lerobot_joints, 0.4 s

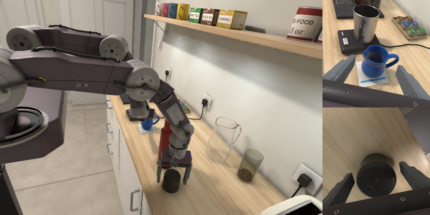R joints -5 87 58 0 35 -63, 520 -150 35, 0 0 -100, -92 38 0, 99. L joints -22 82 83 -87 55 -18, 526 230 128, 40 71 -57, 87 -49 0, 88. Torso joints 887. Camera 214 -605 647, 38 80 -46, 92 -38 11
{"right_j1.pos": -4.6, "right_j2.pos": 87.3, "right_j3.pos": 57.5, "right_j4.pos": 0.4, "right_j5.pos": 34.9, "right_j6.pos": -63.2, "right_grip.pos": 90, "left_j1.pos": -21.9, "left_j2.pos": 81.7, "left_j3.pos": 83.0, "left_j4.pos": -87.0, "left_j5.pos": 54.6, "left_j6.pos": -18.2, "left_grip.pos": 80, "t1.pos": 887.2}

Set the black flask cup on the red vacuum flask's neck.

{"right_j1.pos": -4.7, "right_j2.pos": 87.5, "right_j3.pos": 57.1, "right_j4.pos": 0.0, "right_j5.pos": 35.1, "right_j6.pos": -62.8, "right_grip.pos": 54, "left_j1.pos": -21.9, "left_j2.pos": 81.8, "left_j3.pos": 82.9, "left_j4.pos": -86.9, "left_j5.pos": 54.6, "left_j6.pos": -18.3, "left_grip.pos": 80, "t1.pos": 887.2}
